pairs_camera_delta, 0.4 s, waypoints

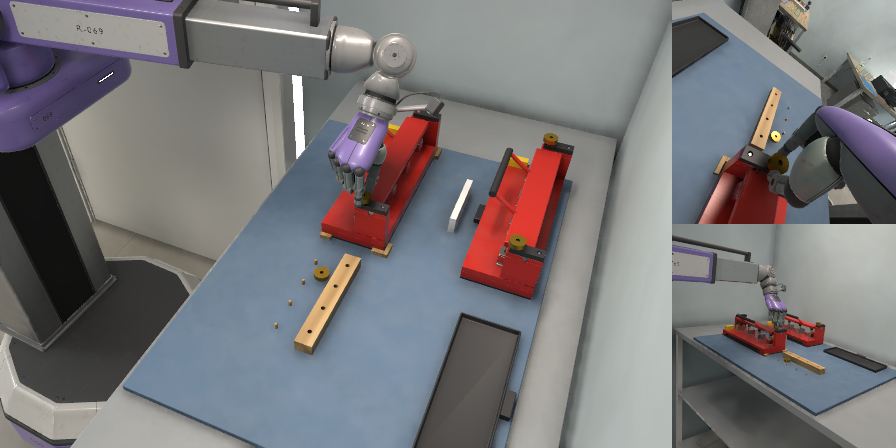R 45 -50 1050, 1 72 69, -57 58 -59, 3, tips 15 30 121, 16 64 122, 7 33 73, -8 29 67, -17 31 59. Base. Camera 820, 0 -72 -69

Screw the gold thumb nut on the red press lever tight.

position x=+1 y=+0 z=+0 rotation rx=+0.3 ry=+15.2 rz=+15.6 grip=-3 thumb thumb_x=+2 thumb_y=+11 thumb_z=-4 index index_x=+2 index_y=-12 index_z=-3 middle middle_x=+0 middle_y=+0 middle_z=-3 ring ring_x=-1 ring_y=+0 ring_z=-4 little little_x=+1 little_y=+0 little_z=-1 | base forward=+0 left=+0 turn_left=+0.0
